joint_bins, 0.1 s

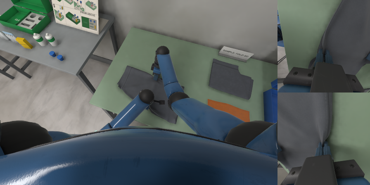R joints -9 28 63 5 -102 -61, 558 -124 26, -18 6 -98, 92 -33 -19, 6. L joints -47 -1 104 -5 -94 116, 359 -52 27, 17 -6 -98, 93 -33 18, 10. Torso joints 689. Base. Head 0 66. Camera 90 0 811, 41 0 -91, 0 -100 0

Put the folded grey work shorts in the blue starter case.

128 128 128 128 128 128 14 128 128 128 128 127 128 102 128 128 128 128 128 128
